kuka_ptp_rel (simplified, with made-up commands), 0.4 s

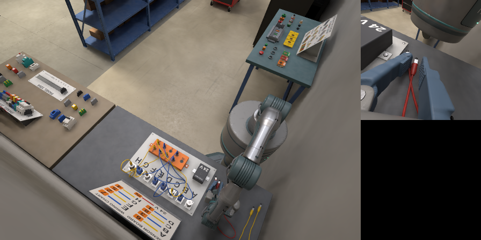R joints 48 80 83 -7 82 -6, 234 -271 29, -70 58 -42, 62 78 6, 21. Torso joints 400. Base. Camera 493 -655 1254, -52 18 -84, 25 97 5

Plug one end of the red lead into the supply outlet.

PTP_REL {A1 -1.58, A2 -0.03, A3 0.43, A4 1.44, A5 -0.34, A6 0.51}
